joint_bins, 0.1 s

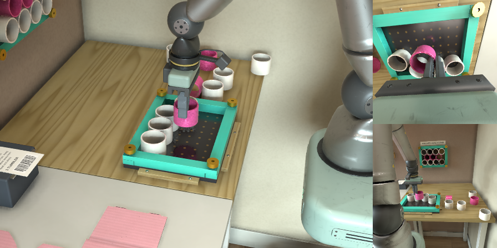R joints -12 14 -11 125 4 42 -2, 433 16 100, 0 0 -100, 0 100 0, 4. Torso joints 476. Camera 203 1015 747, 18 -81 -55, -97 -23 3

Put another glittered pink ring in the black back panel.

122 132 121 129 132 124 124 0 129
